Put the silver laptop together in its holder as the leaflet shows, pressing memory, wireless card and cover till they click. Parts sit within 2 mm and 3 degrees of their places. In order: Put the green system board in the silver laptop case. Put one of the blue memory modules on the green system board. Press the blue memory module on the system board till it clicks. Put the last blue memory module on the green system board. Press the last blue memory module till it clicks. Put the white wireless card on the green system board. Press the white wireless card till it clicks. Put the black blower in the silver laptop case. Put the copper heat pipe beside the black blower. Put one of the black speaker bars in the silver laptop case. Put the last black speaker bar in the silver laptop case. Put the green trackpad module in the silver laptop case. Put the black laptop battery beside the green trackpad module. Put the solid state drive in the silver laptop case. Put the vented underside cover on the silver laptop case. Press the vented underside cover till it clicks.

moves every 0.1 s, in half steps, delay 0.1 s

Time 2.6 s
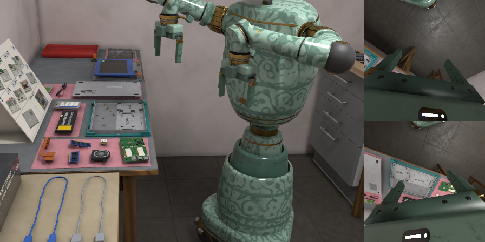C523 R493597624500600500566500425110e474545694 L551614566500600500566500425110e614566532

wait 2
B502500498
B504499495
R500500500 L500500500 B507498492
B509498490
B510498488
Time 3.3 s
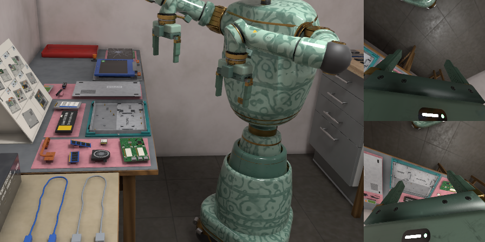C523 R491597625500600500565500424110e472545694 L547614566500600500565500424110e611566531

B512498486
B514497484
B516496481
B517496480
B519496478
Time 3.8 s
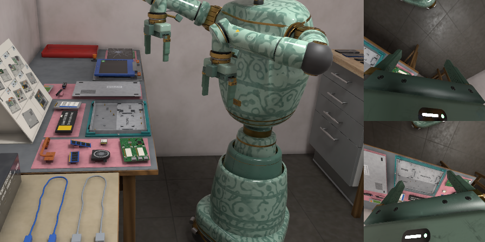C523 R480597629500600500560500420110e467545700 L533614566500600500559500419110e593566527

B521496476
B522495475
B522495474
B523495473
B525495471
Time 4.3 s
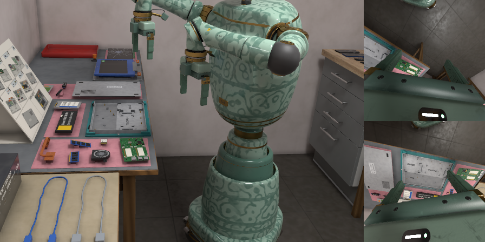C523 R468597634500600500552500415110e461545705 L514614567500600500552500415110e573566523

B525494471
B526494470
B526494470
B526494469
B526494469
